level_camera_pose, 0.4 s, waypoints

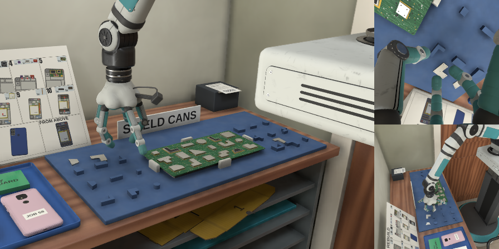R -146 401 931, 1 100 0, -96 1 -28, 42, tips 0 -29 146, 113 -37 129, 17 23 147, -17 24 147, -109 -35 133. Base. Camera 474, 2 36 93, 100 -5 0
R463600483501600500404501472042t500500500i500500500m500500500r500500500l500500500 B500500500

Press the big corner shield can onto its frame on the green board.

R448607485500600500403500477042l496498496
